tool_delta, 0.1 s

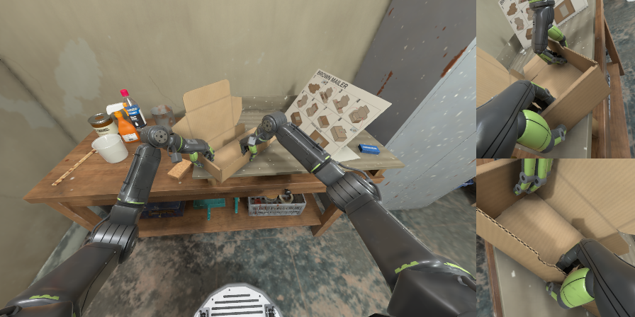R 48 485 506, 8 99 -6, -75 10 66, 0, tips 15 37 123, 20 49 123, 5 49 123, -12 48 120, -27 50 110. L -135 464 453, 11 99 8, -81 13 -57, 20, tips 16 -33 122, 21 -69 125, 4 -67 124, -12 -65 122, -28 -67 109. Base. Head -2 44. Camera 581, 0 69 72, 100 0 0

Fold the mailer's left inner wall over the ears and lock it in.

R500500520502501500500t504530486i500487493m500495498r500498499l500500500 L500503498500500500484t501491497i499512497m500504499r500502500l501502500 B500500500
